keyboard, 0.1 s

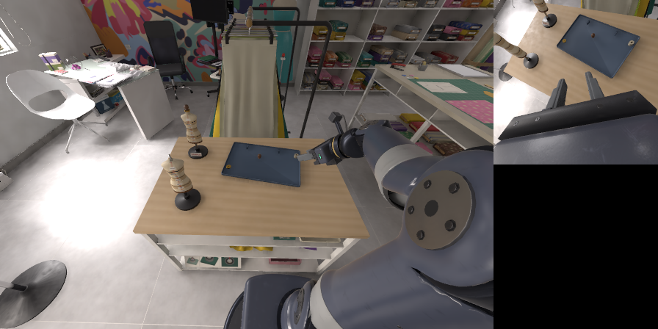R 204 408 447, -42 73 55, 80 1 60, 38. Base. Head 6 45. Camera 1535, 0 71 70, 100 0 0

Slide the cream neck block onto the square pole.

B 5 -19 0.6
